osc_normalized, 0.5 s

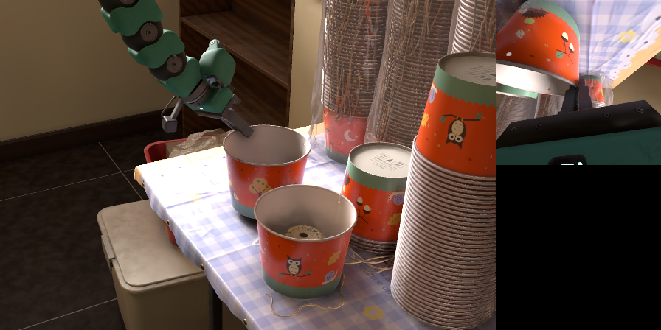R 621 -44 135, 67 -14 -73, -10 96 -28, 5. Camera 70 -1040 689, 43 76 -49, 88 -48 2

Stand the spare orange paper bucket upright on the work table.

[0.002, -0.046, -0.091, 0.000, 0.000, 0.000, 0.48]
